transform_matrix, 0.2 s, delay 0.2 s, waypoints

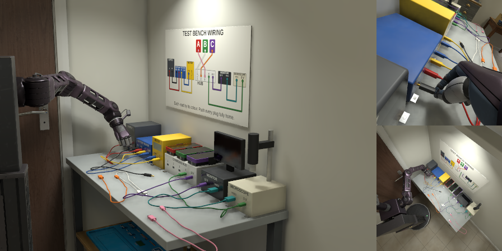R 411 -526 46, 14 -28 -95, -98 -20 -9, 0, tips 9 40 103, 14 45 105, 5 37 56, -8 34 50, -18 33 45. Base. Camera -1525 -299 523, 95 -25 -19, -25 -97 0
matrix: 0.162 -0.977 0.140 0.411 -0.940 -0.196 -0.280 -0.526 0.300 -0.086 -0.950 0.046; gripper: 0.000; thumb: 0.009 0.040 0.103; index: 0.014 0.045 0.105; middle: 0.005 0.037 0.056; ring: -0.008 0.034 0.050; little: -0.018 0.033 0.045
base: 0.000 0.000 0.000

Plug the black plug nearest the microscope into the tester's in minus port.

matrix: 0.136 -0.981 0.136 0.415 -0.940 -0.171 -0.294 -0.535 0.312 -0.088 -0.946 0.046; thumb: 0.016 0.063 0.090; index: 0.019 0.021 0.092; middle: 0.005 0.037 0.054; ring: -0.008 0.034 0.048; little: -0.018 0.034 0.043
base: 0.001 0.000 0.000
